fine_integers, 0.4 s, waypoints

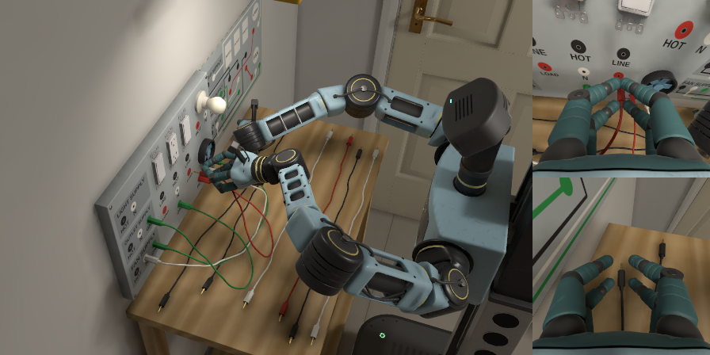R 629 -248 53, 21 -80 -57, -97 -26 0, 19, tips 19 -18 131, 19 18 131, -19 18 131, -19 -18 131. L 621 74 185, 90 -9 -42, -2 -99 17, 0, tips 19 5 131, 19 -7 131, -19 -9 131, -19 10 132. Base. Camera 174 963 1169, 23 -66 -71, -94 -33 0
62876,-24808,5312,18760,-14443,9877,1940,1857,-1804,13131,1857,1755,13137,-1857,1806,13090,-1857,-1786,13125,62072,7384,18476,25255,1151,15930,0,1857,478,13080,1857,-740,13069,-1857,-893,13123,-1857,957,13196,0,0,0

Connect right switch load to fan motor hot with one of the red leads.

62896,-24813,5294,18759,-14442,9877,1916,1857,-1811,13128,1857,1765,13132,-1857,1816,13085,-1857,-1779,13119,63156,7753,18350,25256,1155,15930,0,1857,58,12893,1857,-131,12798,-1857,-79,12796,-1857,-25,12813,-2,-3,0
